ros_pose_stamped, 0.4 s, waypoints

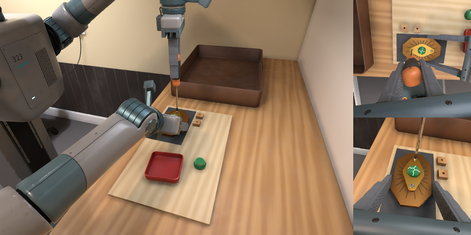R 583 -67 829, 16 76 -63, 98 -20 0, 88. L 594 -3 989, 0 1 -100, -2 -100 -1, 33. Base. Camera 674 -622 1256, -10 81 -58, 99 11 -2
right_pose: {position: {x: 0.5827, y: -0.0671, z: 0.8293}, orientation: {x: -0.700, y: -0.570, z: -0.335, w: 0.271}}
right_gripper: {position: 0.0876}
left_pose: {position: {x: 0.5937, y: -0.0033, z: 0.9885}, orientation: {x: -1.000, y: 0.010, z: 0.001, w: 0.003}}
left_gripper: {position: 0.0327}
base: {forward: 0.0000, left: 0.0000, turn_left: 0.000}

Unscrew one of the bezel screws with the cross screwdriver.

right_pose: {position: {x: 0.5828, y: -0.0670, z: 0.8293}, orientation: {x: -0.700, y: -0.570, z: -0.335, w: 0.271}}
right_gripper: {position: 0.0776}
left_pose: {position: {x: 0.5956, y: -0.0052, z: 0.9857}, orientation: {x: -0.867, y: -0.498, z: -0.002, w: 0.002}}
left_gripper: {position: 0.0000}
